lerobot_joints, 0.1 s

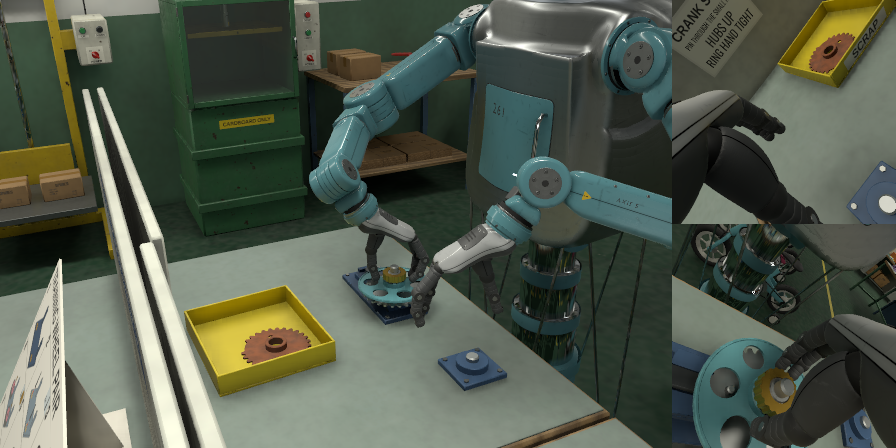R joints 69 0 -85 55 102 -89 -106, 395 26 74, 0 1 -100, -93 36 0, 52, tips 15 13 124, 22 80 126, 4 80 125. L joints 13 54 -17 127 40 -72 26, 424 281 141, 0 1 -100, -97 26 0, 96, tips 15 12 123, 21 -103 125, 4 -106 126. Torso joints 359. Base. Camera 880 951 624, -34 -85 -39, -92 39 -3
{"right_j1.pos": 69.3, "right_j2.pos": 0.1, "right_j3.pos": -84.7, "right_j4.pos": 55.5, "right_j5.pos": 101.9, "right_j6.pos": -88.6, "right_j7.pos": -106.2, "right_grip.pos": 54, "right_thumb_x.pos": 15.1, "right_thumb_y.pos": 13.0, "right_thumb_z.pos": 124.5, "right_index_x.pos": 21.6, "right_index_y.pos": 80.3, "right_index_z.pos": 125.5, "right_middle_x.pos": 4.3, "right_middle_y.pos": 80.2, "right_middle_z.pos": 125.3, "left_j1.pos": 12.5, "left_j2.pos": 53.9, "left_j3.pos": -17.2, "left_j4.pos": 126.8, "left_j5.pos": 40.3, "left_j6.pos": -71.6, "left_j7.pos": 25.7, "left_grip.pos": 100, "left_thumb_x.pos": 14.6, "left_thumb_y.pos": 12.4, "left_thumb_z.pos": 122.9, "left_index_x.pos": 20.9, "left_index_y.pos": -102.7, "left_index_z.pos": 125.2, "left_middle_x.pos": 3.7, "left_middle_y.pos": -106.4, "left_middle_z.pos": 125.6, "t1.pos": 359.2, "forward.pos": 0.0, "left.pos": 0.0, "turn_left.pos": 0.0}

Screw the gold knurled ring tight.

{"right_j1.pos": 71.8, "right_j2.pos": -12.1, "right_j3.pos": -89.5, "right_j4.pos": 40.0, "right_j5.pos": 97.6, "right_j6.pos": -101.7, "right_j7.pos": -133.4, "right_grip.pos": 54, "right_thumb_x.pos": 15.2, "right_thumb_y.pos": 13.1, "right_thumb_z.pos": 124.5, "right_index_x.pos": 21.6, "right_index_y.pos": 80.5, "right_index_z.pos": 125.5, "right_middle_x.pos": 4.3, "right_middle_y.pos": 80.1, "right_middle_z.pos": 125.3, "left_j1.pos": 12.5, "left_j2.pos": 54.0, "left_j3.pos": -17.1, "left_j4.pos": 126.8, "left_j5.pos": 40.4, "left_j6.pos": -71.5, "left_j7.pos": 25.6, "left_grip.pos": 100, "left_thumb_x.pos": 14.7, "left_thumb_y.pos": 12.5, "left_thumb_z.pos": 122.9, "left_index_x.pos": 21.0, "left_index_y.pos": -106.2, "left_index_z.pos": 123.8, "left_middle_x.pos": 3.8, "left_middle_y.pos": -106.3, "left_middle_z.pos": 125.6, "t1.pos": 359.3, "forward.pos": 0.1, "left.pos": 0.0, "turn_left.pos": 0.0}
